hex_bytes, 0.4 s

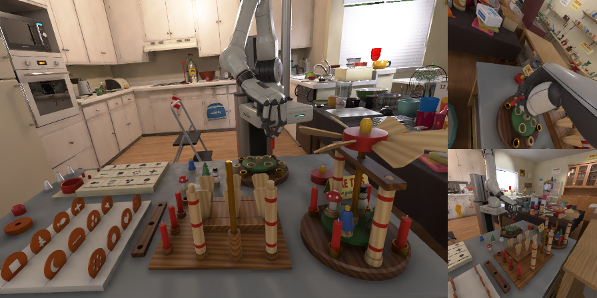R 151 238 768, 3 100 -4, 75 -4 -66, 1, tips 22 54 176, 34 79 178, 8 74 178, -14 61 79, -31 59 72. Base. Camera 371, -3 35 94, 100 8 0

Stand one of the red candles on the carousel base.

8138058AF7FB80C7E6FFF7F47C980F8008008007FA817800800800800800800800800800800
